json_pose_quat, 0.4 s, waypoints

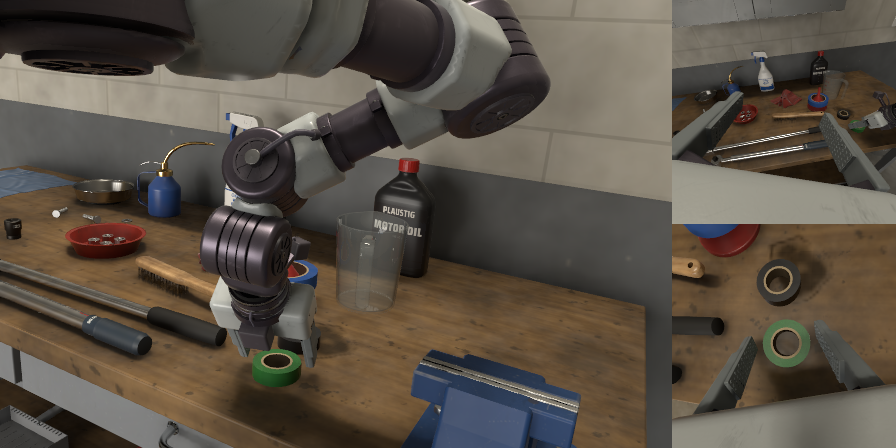R 404 -386 29, 51 -28 -82, -47 -88 0, 77. L 502 6 337, 60 -77 -21, -79 -53 -32, 104. Camera -236 -240 394, 91 -30 -28, -29 -95 7
{"right": {"position": [0.404, -0.386, 0.029], "rotation": [0.076, 0.925, -0.231, 0.293], "gripper": 0.077}, "left": {"position": [0.502, 0.006, 0.337], "rotation": [0.178, 0.632, -0.453, 0.603], "gripper": 0.104}}

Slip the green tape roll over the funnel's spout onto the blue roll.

{"right": {"position": [0.405, -0.386, 0.016], "rotation": [0.073, 0.925, -0.229, 0.293], "gripper": 0.042}, "left": {"rotation": [0.178, 0.631, -0.453, 0.604]}}
